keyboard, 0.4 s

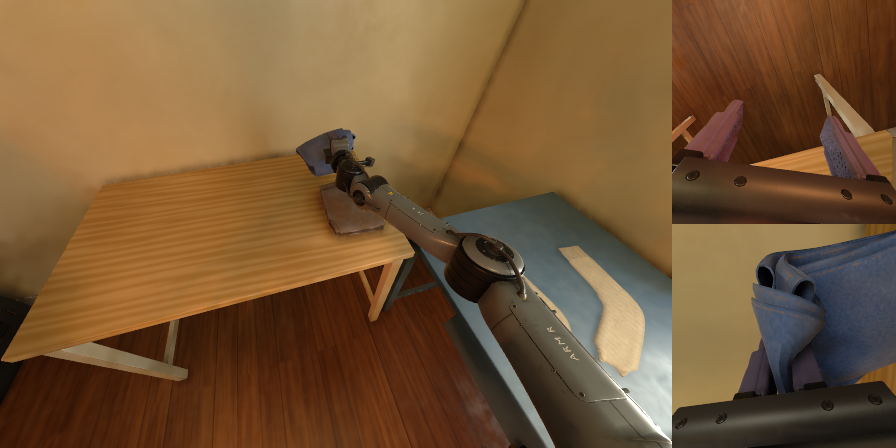R -12 385 683, -23 4 97, 0 100 -4, 20. L -581 477 -57, 0 100 0, -97 0 23, 84. Base. Head -12 50. Camera 1450, 0 77 64, 100 0 0

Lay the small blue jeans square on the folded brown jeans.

R> d1 f27 w3 x5
